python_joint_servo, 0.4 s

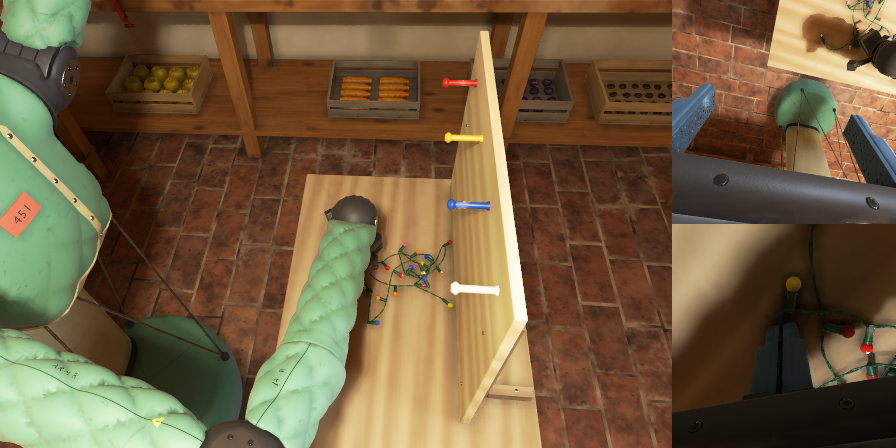R joints 89 20 -109 104 -96 71 -58, 683 72 838, 0 0 -100, 61 79 0, 1. L joints -19 134 37 106 131 -87 37, 656 344 1377, 0 0 -100, 0 -100 0, 110. Torso joints 683. Camera 745 -472 1777, -10 59 -80, 99 10 -6
right.servo_j([1.562, 0.353, -1.905, 1.807, -1.671, 1.242, -1.015])
right.gripper.move(0.001)
left.servo_j([-0.336, 2.331, 0.642, 1.859, 2.293, -1.521, 0.647])
left.gripper.move(0.110)
torso.move(0.683)

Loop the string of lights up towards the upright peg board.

right.servo_j([1.625, 0.345, -1.853, 1.820, -1.643, 1.298, -0.844])
right.gripper.move(0.000)
